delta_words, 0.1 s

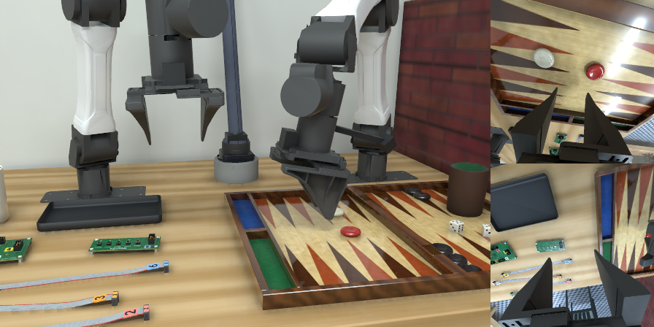R -104 135 674, 2 100 3, 98 -3 19, 75. L 126 254 686, -19 98 -2, 17 1 -99, 50. Camera 298, 0 26 97, 100 0 0

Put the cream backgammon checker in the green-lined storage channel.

L right 16 up 4 away 27 tipright 1
